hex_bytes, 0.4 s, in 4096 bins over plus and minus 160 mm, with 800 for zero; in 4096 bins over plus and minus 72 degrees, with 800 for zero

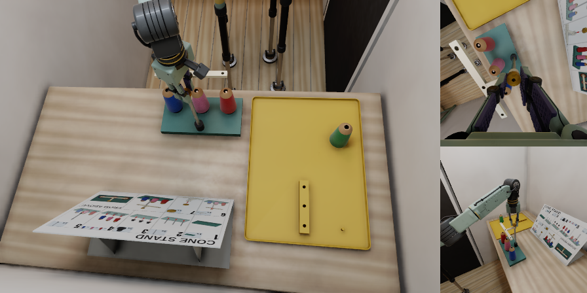R -162 685 420, 0 100 0, -48 0 -88, 23. Base. Camera 938, -10 93 36, 99 11 0

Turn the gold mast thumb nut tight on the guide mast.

7FA7F58008027FEA96FF3800800800
